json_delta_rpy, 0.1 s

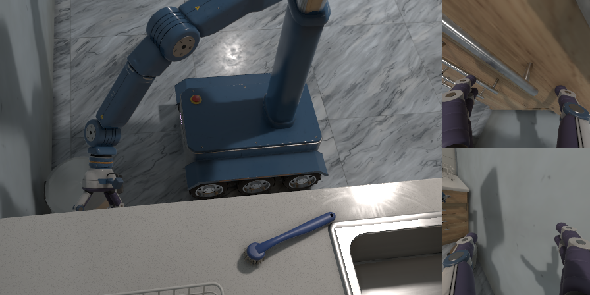R 635 -241 356, 72 66 -22, 69 -62 37, 126, tips 0 -75 146, 12 74 147, -12 74 147. L 597 657 8, 14 81 -58, 77 27 57, 126, tips 0 75 146, 12 -74 146, -12 -74 147. Camera 479 1239 1308, -15 -51 -85, -99 14 9

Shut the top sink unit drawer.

{"left": {"position": {"x": 0.3, "y": 6.2, "z": 0.0}}}
